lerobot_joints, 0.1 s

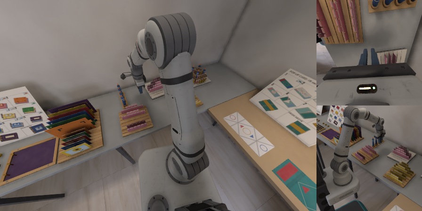R joints -18 24 105 0 51 96, 549 155 950, 1 0 -100, 98 21 0, 10. Torso joints 458. Camera -3 136 1482, 60 -12 -79, -19 -98 0
{"j1.pos": -17.6, "j2.pos": 24.5, "j3.pos": 104.6, "j4.pos": -0.1, "j5.pos": 50.7, "j6.pos": 95.6, "grip.pos": 9, "t1.pos": 458.3}

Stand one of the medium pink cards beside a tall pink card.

{"j1.pos": -23.6, "j2.pos": 23.2, "j3.pos": 108.0, "j4.pos": -0.1, "j5.pos": 48.6, "j6.pos": 103.2, "grip.pos": 9, "t1.pos": 458.3}
